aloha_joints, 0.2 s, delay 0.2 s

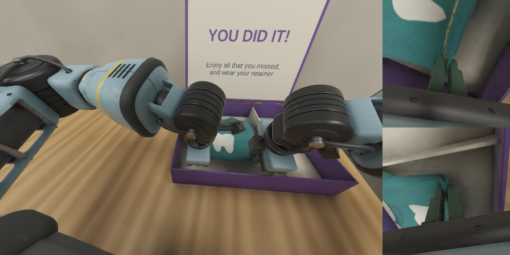R joints 139 34 -94 120 -97 83 166, 497 -100 47, 31 6 -95, -93 -17 -32, 8. L joints 137 24 -91 119 -98 93 16, 472 62 45, 32 6 -95, -93 -18 -32, 8. Torso joints 252. Base. Head 15 42. Camera 241 21 359, 72 19 -67, 26 -97 0
[2.395, 0.416, -1.592, 2.074, -1.710, 1.621, 0.271, 0.07, 2.433, 0.600, -1.644, 2.094, -1.696, 1.443, 2.901, 0.07, 0.252, 0.000, 0.000, 0.000, 0.260, 0.732]

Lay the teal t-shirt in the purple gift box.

[2.386, 0.415, -1.591, 2.083, -1.705, 1.618, 0.280, 0.07, 2.427, 0.605, -1.646, 2.109, -1.694, 1.446, 2.910, 0.07, 0.252, 0.000, 0.000, 0.000, 0.260, 0.732]
